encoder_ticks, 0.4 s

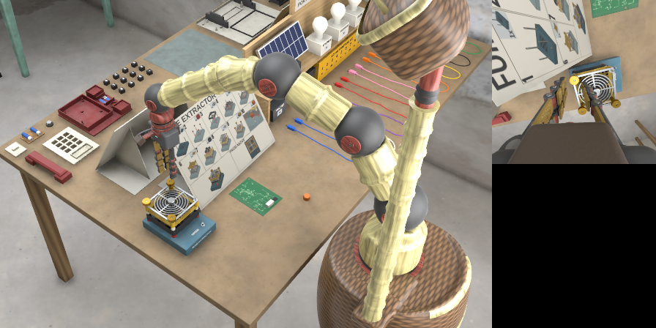R joints -9 35 24 66 0 55 111, 733 112 980, 0 0 -100, -98 20 0, 33. Torso joints 274. Base. Camera -290 1011 2323, 44 -56 -70, -78 -62 0
1945,2451,2317,2799,2047,2669,3307,33,274,0,0,2048

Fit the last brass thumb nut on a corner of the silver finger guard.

1959,2393,2294,2817,2047,2733,3294,33,274,0,0,2048
